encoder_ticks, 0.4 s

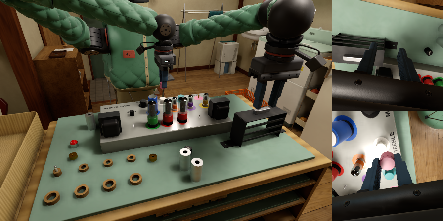R joints 125 23 -110 120 -64 71 -3, 566 52 143, 0 0 -100, -100 0 0, 24. L joints 113 37 -105 79 108 -92 40, 908 246 209, 0 0 -100, 0 -100 0, 36. Torso joints 489. Base. Camera 1303 -129 470, -83 22 -51, 25 97 0
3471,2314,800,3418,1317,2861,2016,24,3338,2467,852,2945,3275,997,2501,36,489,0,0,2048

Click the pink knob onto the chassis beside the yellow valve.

3454,2199,824,3329,1334,2853,2044,11,3338,2467,852,2945,3275,996,2502,36,488,0,0,2048
